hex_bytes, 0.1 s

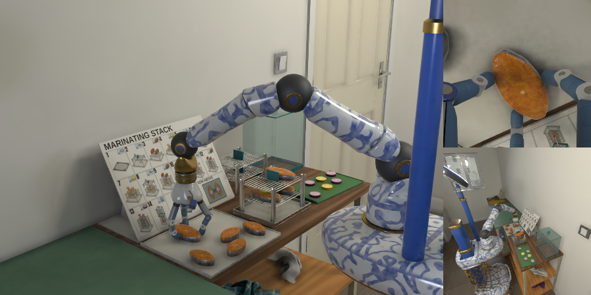R -104 676 1356, 1 100 1, -96 1 26, 64, tips 0 -39 146, 37 21 146, -34 19 146. Base. Camera 704, 0 30 95, 100 1 0

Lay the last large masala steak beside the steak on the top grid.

7F97F87B7800800800ACD80080080080E8077FF800800800800800800
